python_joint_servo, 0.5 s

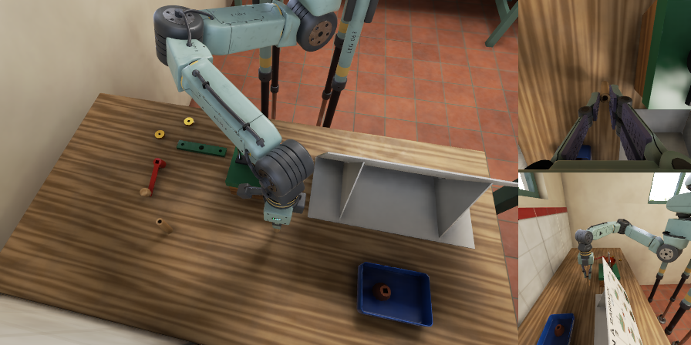R joints 52 106 -89 103 106 -87 -39, 722 2 97, 0 0 -100, -100 2 0, 16. Torso joints 613. Base. Camera 932 11 725, -45 -11 -89, -19 98 -2
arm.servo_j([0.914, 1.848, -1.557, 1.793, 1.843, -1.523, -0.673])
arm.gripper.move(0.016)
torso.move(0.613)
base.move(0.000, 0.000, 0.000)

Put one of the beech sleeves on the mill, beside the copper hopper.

arm.servo_j([0.918, 1.858, -1.537, 1.794, 1.857, -1.540, -0.671])
arm.gripper.move(0.011)
